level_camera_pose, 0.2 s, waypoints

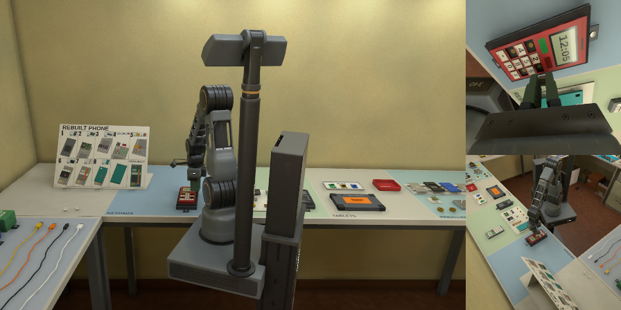R -137 666 1379, 0 100 0, 8 0 100, 12. Base. Camera 735, 1 35 94, 100 -4 0
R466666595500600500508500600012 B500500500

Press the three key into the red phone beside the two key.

R463668594500600500496500600000
